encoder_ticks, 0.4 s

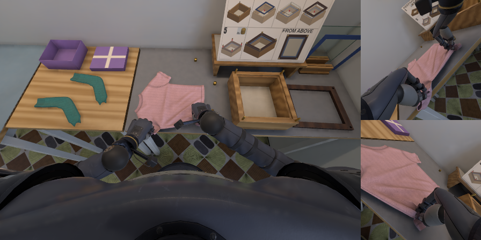R joints 10 27 -53 125 -5 -84 52, 384 -69 804, 0 0 -100, 99 13 0, 0, tips 14 39 125, 20 51 126, 4 50 126, -13 47 121, -28 49 109. L joints -13 48 -48 139 -23 -58 55, 319 129 821, 25 -6 -97, -92 30 -26, 0, tips 15 -38 125, 22 -50 126, 5 -46 125, -12 -47 122, -28 -49 109. Torso joints 720. Base. Head 0 66. Camera 110 0 1408, 41 0 -91, 0 -100 0
2160,2354,1441,3467,1992,1089,2637,0,14,39,125,20,51,126,4,50,126,-13,47,121,-28,49,109,1895,2590,1505,3625,1787,1390,2678,0,15,-38,125,22,-50,126,5,-46,125,-12,-47,122,-28,-49,109,720,0,0,2048,2047,2798

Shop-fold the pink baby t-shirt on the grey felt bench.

2153,2381,1431,3489,2012,1117,2610,0,17,56,119,20,41,122,5,45,123,-13,47,121,-28,49,109,1923,2606,1482,3627,1812,1394,2622,0,17,-56,118,20,-38,121,4,-43,123,-12,-48,122,-28,-49,109,720,0,0,2048,2048,2798
